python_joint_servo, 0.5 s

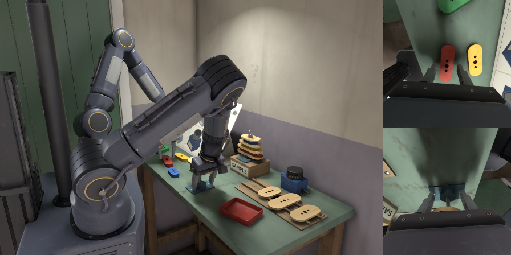R joints -4 56 26 103 -38 34 -47, 415 49 31, -6 34 -94, -98 -19 0, 64. L joints 20 25 -4 120 -33 31 -88, 358 340 36, 0 0 -100, 100 -4 0, 50. Torso joints 486. Base. Camera 68 -819 528, 32 90 -29, 94 -34 -2
right.servo_j([-0.066, 0.972, 0.452, 1.793, -0.659, 0.592, -0.821])
right.gripper.move(0.064)
left.servo_j([0.346, 0.438, -0.077, 2.090, -0.574, 0.542, -1.541])
left.gripper.move(0.050)
torso.move(0.486)
base.move(0.000, 0.000, 0.000)

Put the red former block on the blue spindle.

right.servo_j([-0.060, 0.887, 0.513, 1.791, -0.602, 0.685, -0.834])
left.servo_j([0.346, 0.439, -0.077, 2.090, -0.575, 0.542, -1.541])
